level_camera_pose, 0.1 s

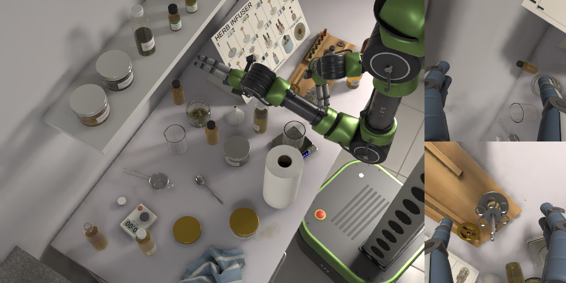R 292 1519 1051, 0 100 -1, 32 -1 -95, 126, tips 0 -75 145, 12 73 146, -12 74 146. L -53 1283 969, -73 36 59, 50 86 10, 126, tips 0 75 145, 12 -74 147, -12 -74 147. Base. Camera 1588, -4 87 49, 100 5 0
R573880513500600499532499405126t500500500i500500500m500500500 L487821492427536559550586510126t500500500i500500500m500500500 B500500500

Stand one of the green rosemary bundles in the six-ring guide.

R573877513500600499532499405113t500510500i500489500m500488500
